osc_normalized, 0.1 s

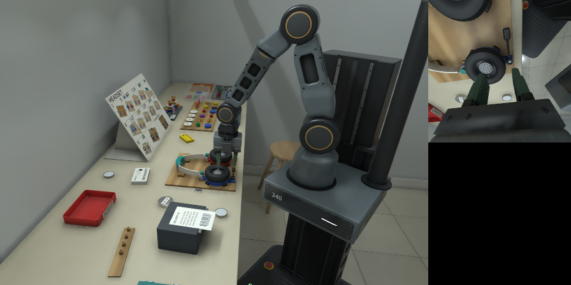R 163 -271 87, 0 1 -100, -59 81 1, 46. Base. Camera 900 311 621, -67 -59 -44, -67 74 3

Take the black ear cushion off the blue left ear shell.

[0.002, -0.003, -0.030, 0.000, 0.000, 0.000, 0.03, 0.000, 0.000, 0.000]
